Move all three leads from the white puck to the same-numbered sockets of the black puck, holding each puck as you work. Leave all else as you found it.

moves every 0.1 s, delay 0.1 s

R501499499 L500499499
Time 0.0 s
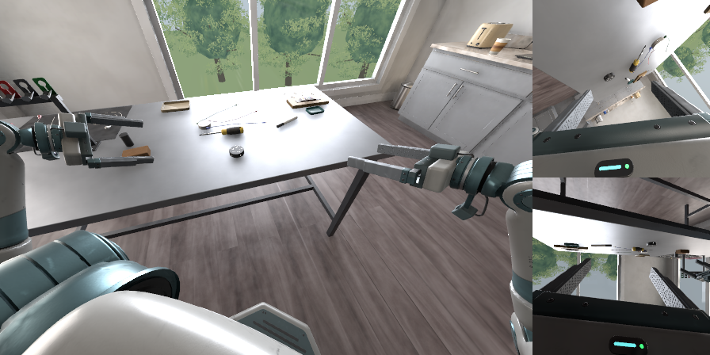C546 R567573344445536576417488446128e636613249 L409578368570543557457461582128e359611271

Le503504505
Le509510512
Le514516519
Le518518523
Le519518525
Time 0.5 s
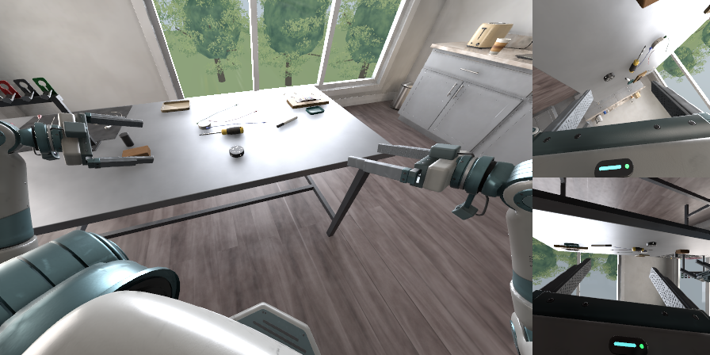C546 R567573344445536576417488446128e636613249 L408578368570543557457461582128e361614274

R500499498 L501498498e520516526
Le520516526
Le520514527
Le521513528
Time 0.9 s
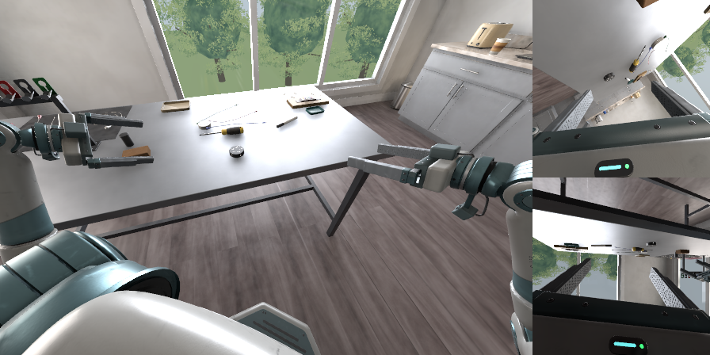C546 R567573344445536576417488446128e636613248 L408579368570543557457461582128e368619282

L502500502499499501500e519509527
L508503511494496503500e507498523
L514507522487491506500e493483521
L521511534480486509500
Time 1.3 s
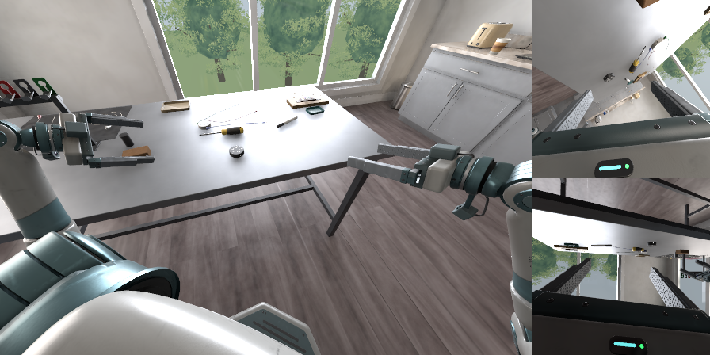C546 R567573344445536576417488446128e636613248 L409579369569544557457462582128e374623290

L526514543476481511500
L529516548475478513500
L528515547477476513500
L521512536484480510500
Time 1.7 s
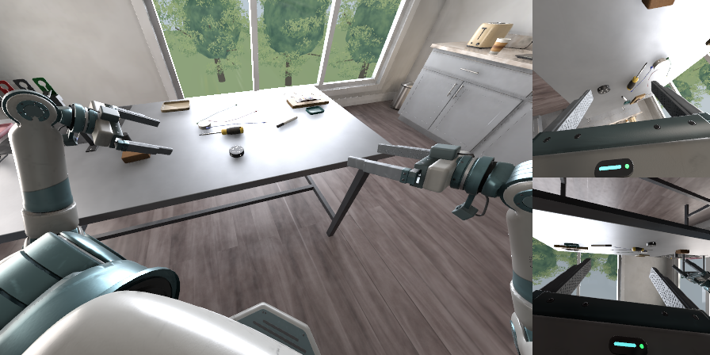C546 R567573344445536576417488446128e636613249 L417583381553565554446477581128e366609298

L513507523491486507500
L505505513495491504500e504487519
L501503509497493503500e525515528
L505502509497494502500e547534542
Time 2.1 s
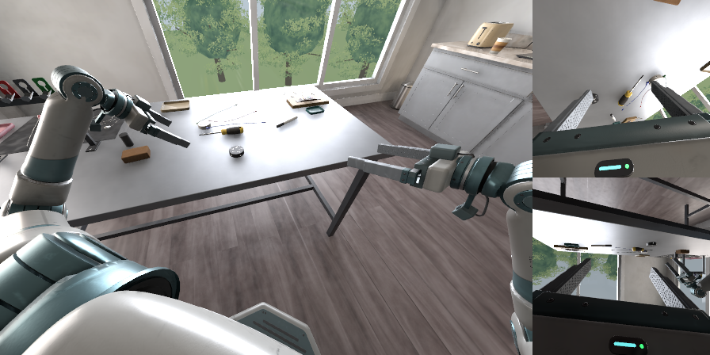C546 R566573344445536576417488446128e636613248 L422587391536578552434482573128e361592307

L508501510497495503500e550532544
L500501500500500500500
R500499500 L499500501
hold
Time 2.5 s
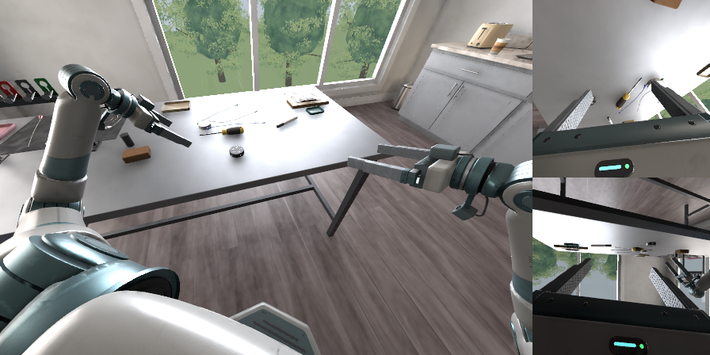C546 R567573344445536576417488446128e636613249 L422587393533579552431483571128e365597312

hold
L499499499
R499499499
R499496500e500497501 L499497499e501497501
R500490499e500491500 L499490499e501490501
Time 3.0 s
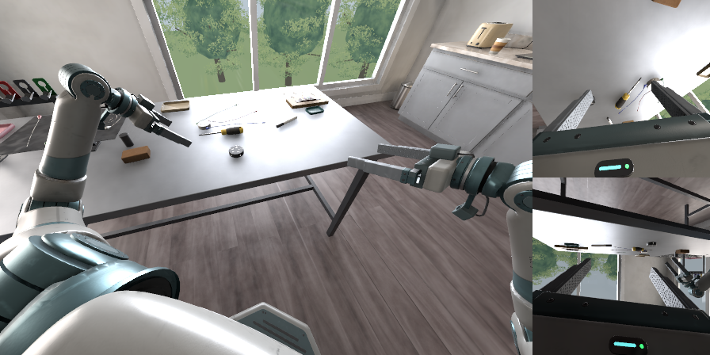C546 R566573344445536576417488446128e636613249 L421587393532579552431482570128e365596312

R500480499e500482501 L499480499e500481502
R500471498e500474503 L500470498e499472503
R500467498e501470504 L501466498e499468503
R500469498e500471503 L501468498e499469502
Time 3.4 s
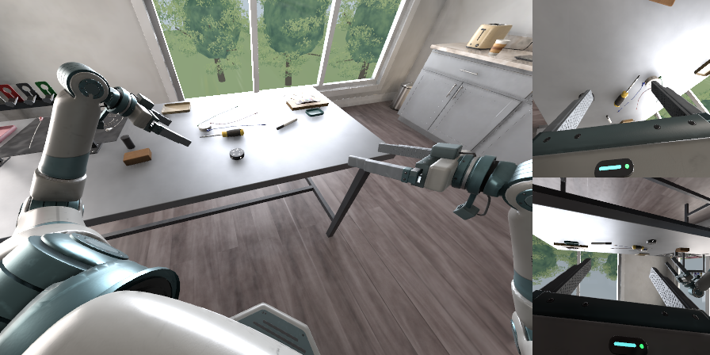C546 R567572344445536576417488446128e636612249 L421587393533579552431483570128e365596311

R501471499e500472501 L500471499e500470501
R501473499e499473500 L500472499e500472501
R501472499e499473500 L500472498e501472501
R501473498e499474499 L501473498e501473501
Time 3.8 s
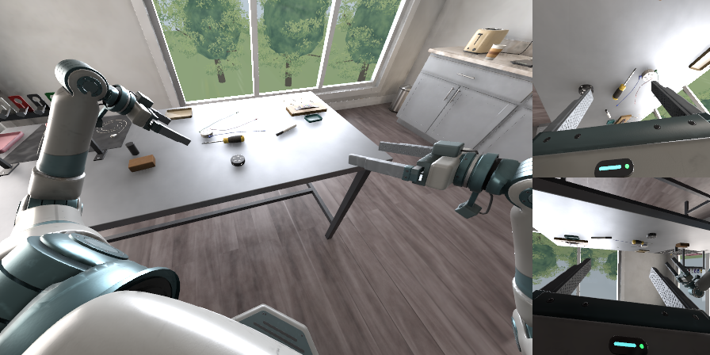C546 R566571344445536575417488446128e636612249 L421586393533579552431483570128e365595312

R501477498e498476497 L501477498e502476499
R500485499e498484496 L501484499e502484499
R500493499 L500492499
hold
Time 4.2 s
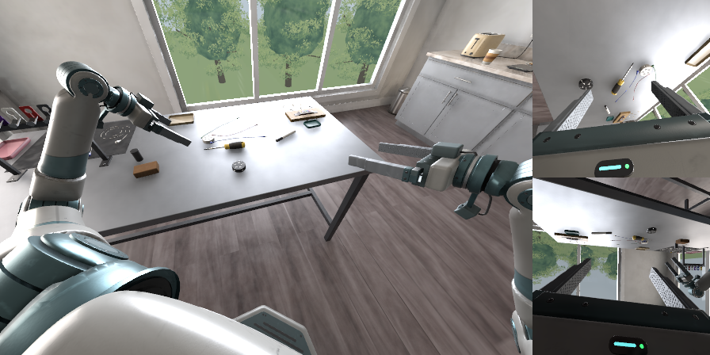C546 R567572344445536576417488446128e636613249 L421587393533579552431483570128e365596311

hold
hold
hold
L508503498502510508460
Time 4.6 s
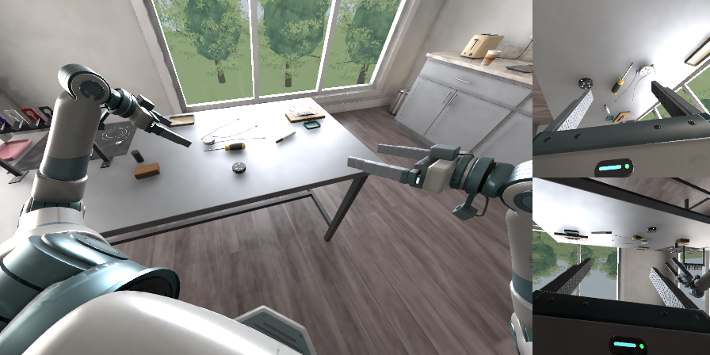C546 R566573344445536575417488446128e636613248 L421588393533579552431483570128e366597311

L516509499504522516460
L527516499506535525470
L533520500507545530500
L536523499507551533500
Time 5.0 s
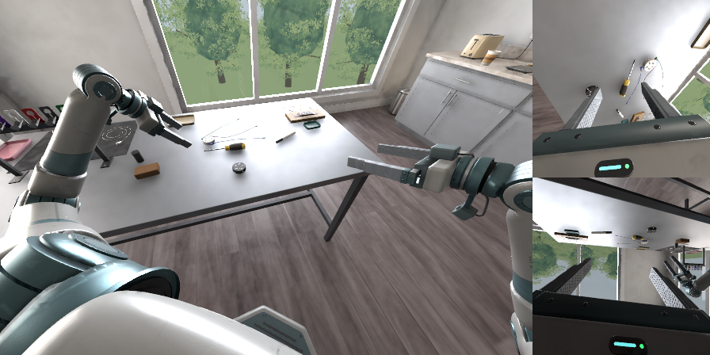C546 R566573344445536576417488446128e636613248 L427591393530583547454469583086e364592312

L537524500507554533500e506471526
L537524500507556531500e518485532
L538524500506558529500e528500536
L538524500504559528500
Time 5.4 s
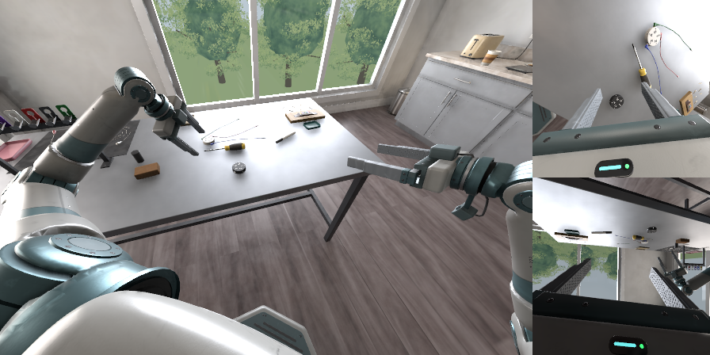C546 R566573344445536576417488446128e636613248 L438600393524590538522457588086e365582320

L539523499503559526500
L538523499502560525500
L539523499502561523500
L538523500501562521500
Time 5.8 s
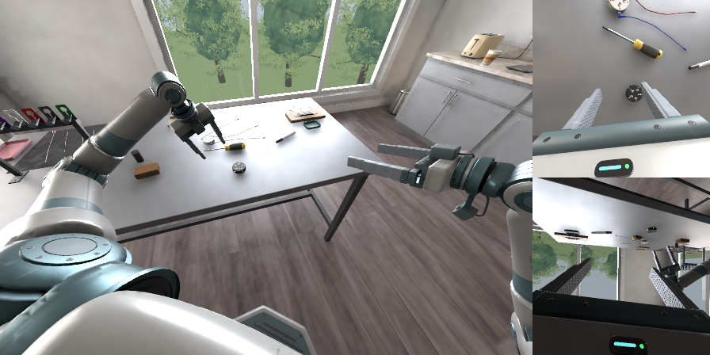C546 R566573344445536576417488446128e636613248 L450608393518595527581471551086e376584331

L538523500500562520500
L538522500498562518500e534488530
L537522500497560516500e527473529
L531518499497552513500e521472524
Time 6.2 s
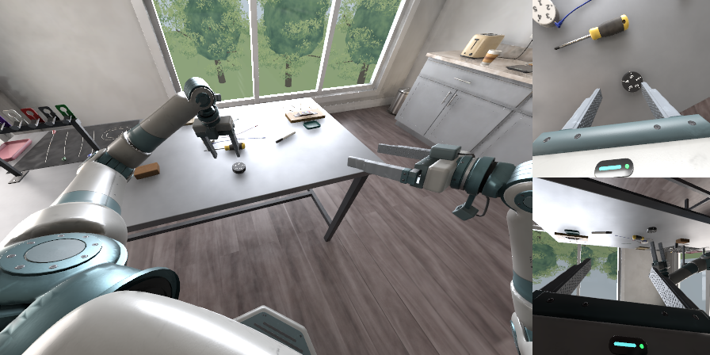C546 R566573344445536576417488446128e636613248 L463616394511598516599491486086e388586341

L524514499497541509500
L515508499498526505500
hold
hold
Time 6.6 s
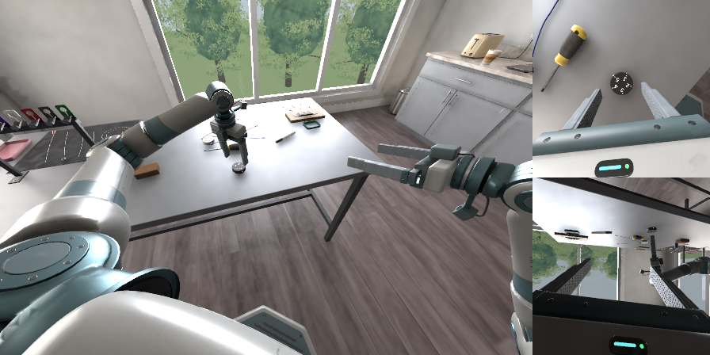C546 R566573343445536576417488446128e636613248 L470620394506599509583500445086e395579348

hold
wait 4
L500498498
hold
hold
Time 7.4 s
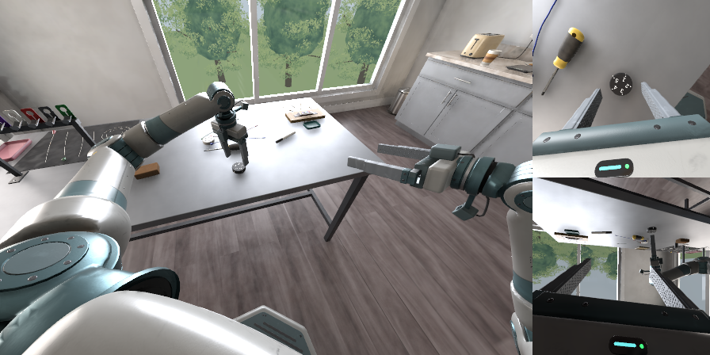C546 R566573343445536576417488446128e636613248 L470620394506599509582500443086e396579348

hold
L500508499500500500490
L501517500
L501527501
L502530502
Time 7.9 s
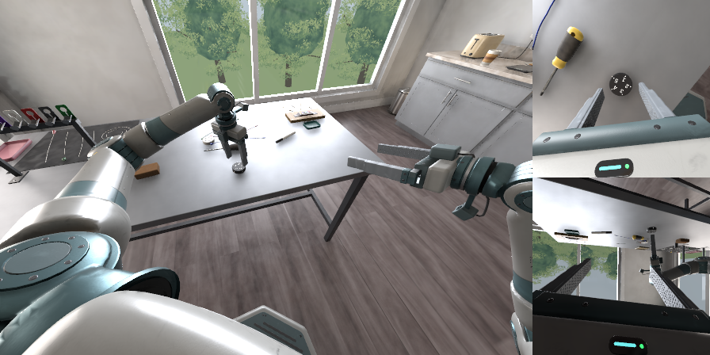C546 R566573344445536576417488446128e636613248 L470622394506599509582500443076e395579348

L502526502
L502519501
L501510500
hold
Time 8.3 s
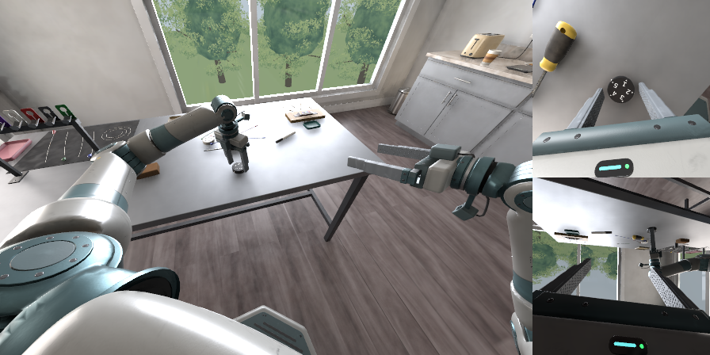C546 R566573343445536575417488446128e636613248 L471631395506599508582500443076e396583347

hold
hold
L501499499501500500460
L501498499500500500460
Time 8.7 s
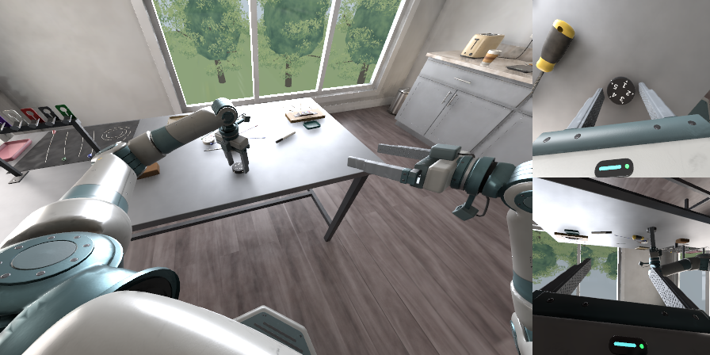C546 R566573343445536576417488446128e636613248 L471633395506599508582500443076e395584347

L500499499500500500460
L500498499500500500490
L500499499500500500490
L500498499500500500490
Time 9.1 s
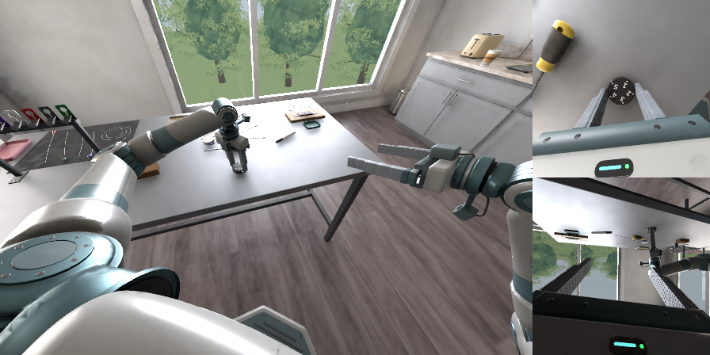C546 R566573343445536576417488446128e636613248 L471633395506599508582500443059e396584347

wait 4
L497488503500497499500
L493476508501492499500
L485465518502485499500
L477462527504480499500
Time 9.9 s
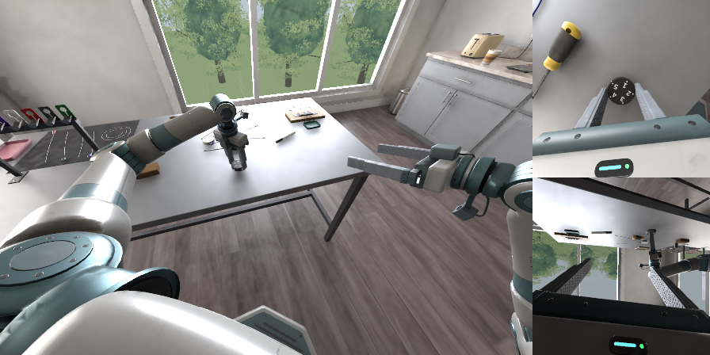C546 R566573343445536576417488446128e636613248 L470629396506599509585499447059e395583347

L467466539508474499500
L459471549512470499500
L454477556514468498500
L452480558515467497500
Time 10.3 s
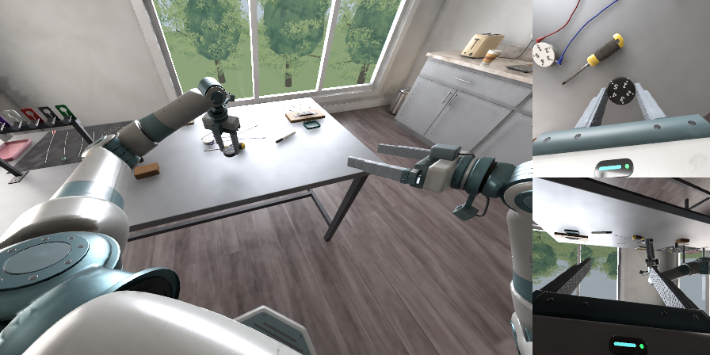C546 R566573343445536576417488446128e636613248 L460618409504598519596501473059e393578347

L451486559512467496500
L450491558508467497500e504493504
L450499557502468497500
L450504555498469498500
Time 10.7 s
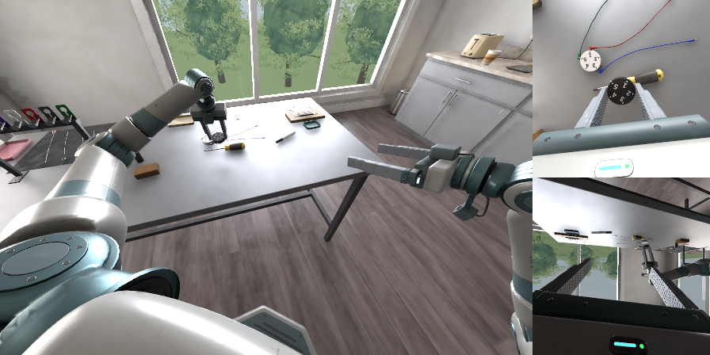C546 R566573344445536576417488446128e636613248 L444614428499596530600498510059e391576346

L452507553496470499500
L455508549495471500500
L460507542496475501500
L467505534497479502500
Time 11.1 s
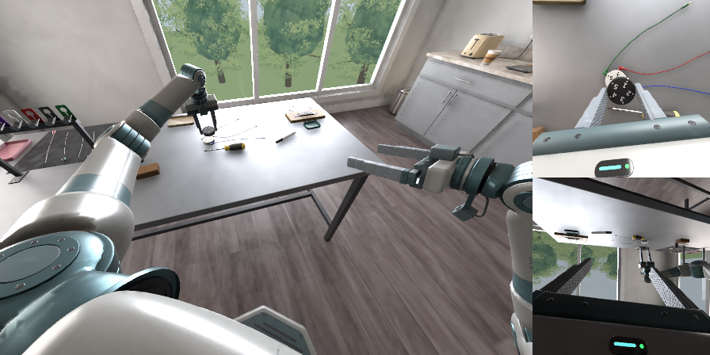C546 R566573343445536576417488446128e636613248 L429617446492597522591498542059e401572352

L478503522499486502500
hold
L496499503
hold
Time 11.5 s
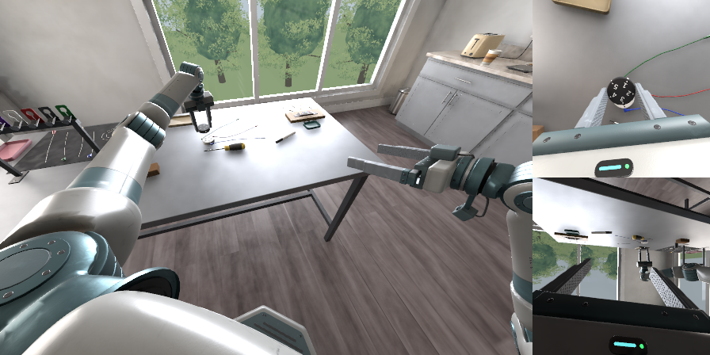C546 R566573343445536576417488446128e636613248 L421618453488598519583500556059e412568358

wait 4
L501498498
hold
hold
L505504493498500499500
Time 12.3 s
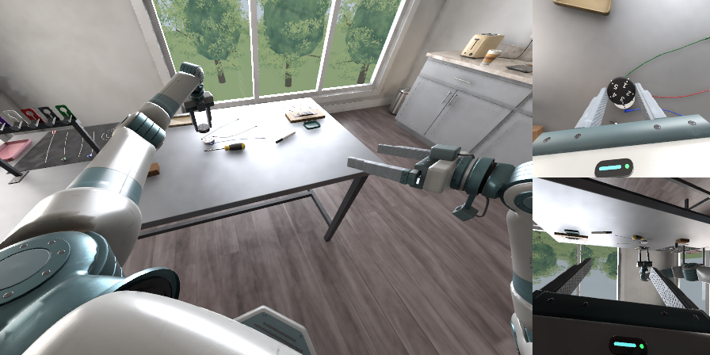C546 R566573343445536576417488446128e636613248 L421618453487597519583500556059e412568358

L508510488495500497500
L512516483493500495500
L512519482492500495500
L510518485493500496500
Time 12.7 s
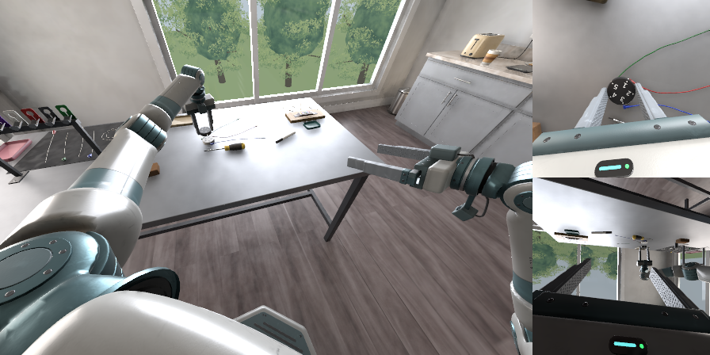C546 R566573343445536576417488446128e636613248 L424622450491599514583500556059e412569358

L507516489495500497500
L504511494
L502507496
L501503498
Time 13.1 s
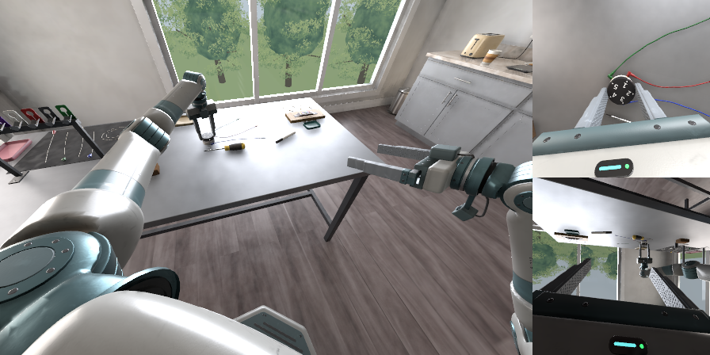C546 R566573343445536576417488446128e636613248 L426628447494599508583500556059e414571358

hold
hold
hold
L500498498500500500510
L500498498500500500508
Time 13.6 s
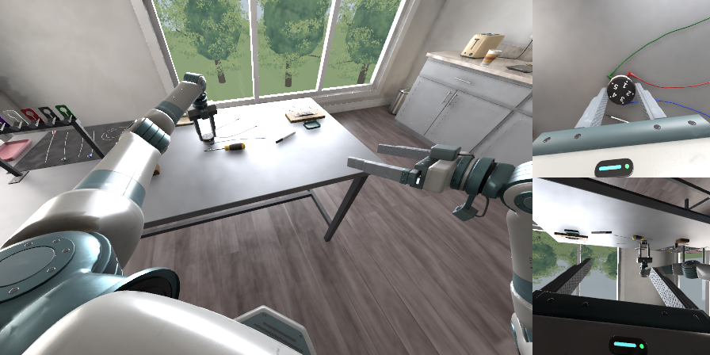C546 R566573343445536576417488446128e636613248 L426628447494599508583500556059e414572358

hold
hold
L500500498
L500504498
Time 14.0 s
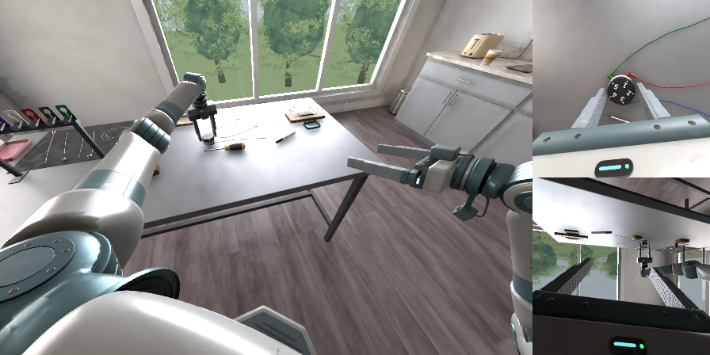C546 R566573343445536576417488446128e636613248 L426628447494599508583500556067e414572358

L500510499
L500514499
L501515499
hold
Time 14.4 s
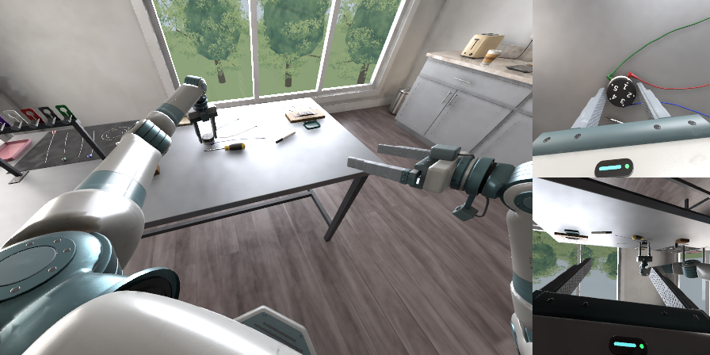C546 R566573343445536576417488446128e636613248 L426632447494599508583500556067e414573358

L500504498
L500500498
hold
hold
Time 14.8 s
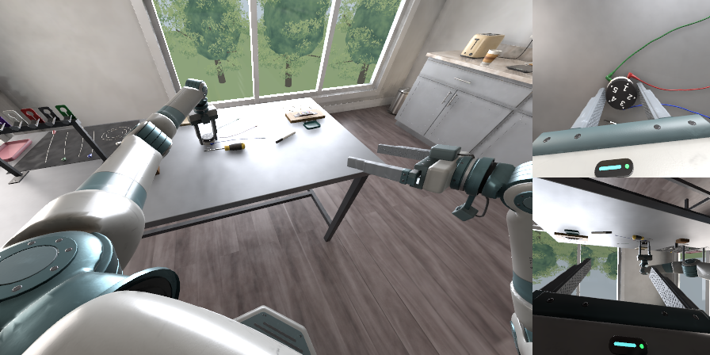C546 R566573343445536576417488446128e636613248 L426634447494599508583500556067e414574358

L500498499500500500460
L500498499500500500460
L500498498500500500460
L501498498501500500490
L501498498501500500490
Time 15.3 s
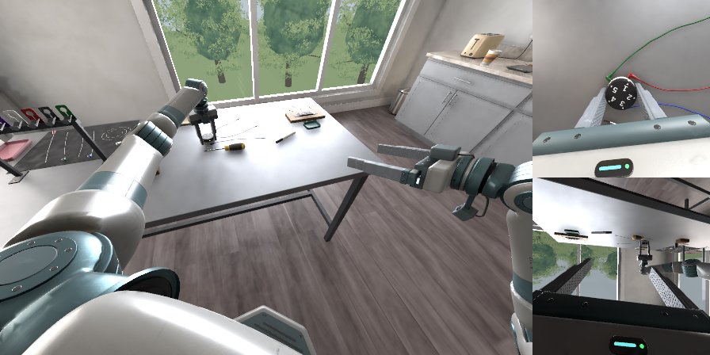C546 R566573343445536576417488446128e636613248 L426634447494599508583500556059e415574358

L501498498500500500490
hold
hold
hold
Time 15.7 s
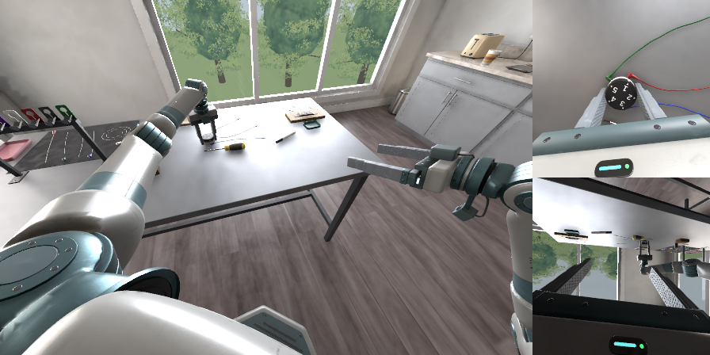C546 R566573343445536576417488446128e636613248 L426634447494599508583500556059e415574358

hold
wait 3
R490495504505496494460 L500487499
R478491510510491487460 L501474498501499499500
R464485517516485479460 L502456498501497497500e496480502
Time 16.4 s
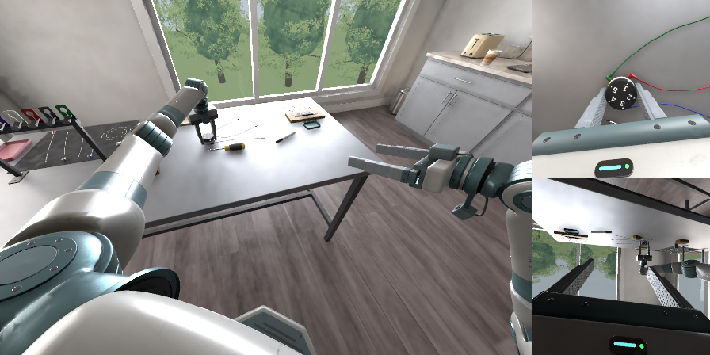C546 R565573344445536575418491444101e636613248 L426633447494599508583500556059e415574358

R455482522520482474460 L503443496501496495500e494475502
R449480524523480472460 L505433494501494493500e493470502
R447479525525479471476 L508426492501494492500
R447479525527478471500 L509423491501493491500
